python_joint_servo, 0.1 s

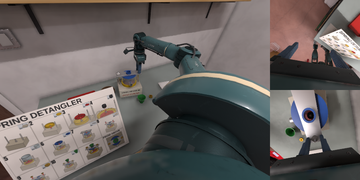R joints 75 70 -69 63 -97 93 -61, 463 -579 175, 1 1 -100, 79 -61 0, 33. L joints 132 42 -113 89 -60 97 -137, 463 230 390, 0 0 -100, 0 -100 0, 110. Torso joints 456. Base. Head -51 41. Camera 82 -65 552, 47 -58 -66, -78 -63 0
right.servo_j([1.309, 1.229, -1.208, 1.093, -1.692, 1.629, -1.069])
right.gripper.move(0.033)
left.servo_j([2.305, 0.725, -1.968, 1.558, -1.042, 1.700, -2.384])
left.gripper.move(0.110)
torso.move(0.456)
base.move(0.000, 0.000, 0.000)
head.move(-0.893, 0.723)

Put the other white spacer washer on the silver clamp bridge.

right.servo_j([1.336, 1.229, -1.200, 1.095, -1.699, 1.663, -1.068])
left.servo_j([2.306, 0.726, -1.968, 1.558, -1.042, 1.700, -2.384])
head.move(-0.890, 0.722)
